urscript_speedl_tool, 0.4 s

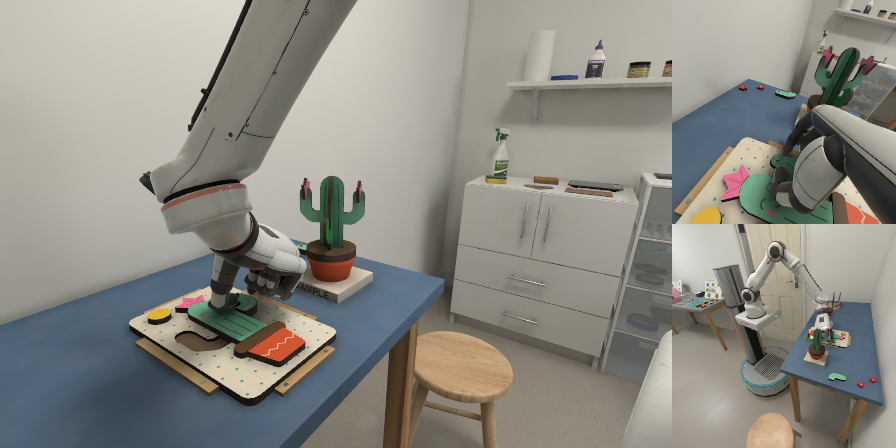R -152 302 560, -29 92 26, 57 -5 82, 14, tips 24 40 155, 25 88 157, 9 64 89, -14 61 79, -32 59 72. Base. Camera 319, 0 28 96, 100 -2 0

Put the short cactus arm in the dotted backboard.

speedl(in_tool([0.013, 0.000, -0.043, 0.00, 0.00, 0.00]), a=5)
rq_move(229)
set_thumb([0.000, 0.007, -0.003])
set_index([-0.003, 0.006, 0.000])
set_middle([0.000, -0.005, 0.018])
set_ring([-0.002, 0.000, 0.010])
set_little([0.002, 0.000, 0.005])
set_base([0.000, 0.000, 0.000])
